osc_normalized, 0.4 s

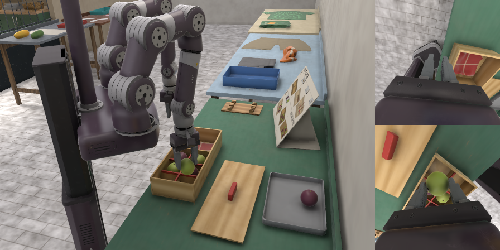R 237 -95 138, 1 0 -100, -99 -14 -1, 55. L 300 310 140, 0 0 -100, 80 -60 0, 22. Base. Camera -51 -1064 809, 26 85 -46, 95 -32 -4

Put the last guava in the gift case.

[-0.028, -0.002, -0.186, 0.016, 0.012, 0.000, -0.13, 0.000, 0.000, 0.000, 0.000, 0.000, 0.000, 0.54, 0.000, 0.000, 0.000]
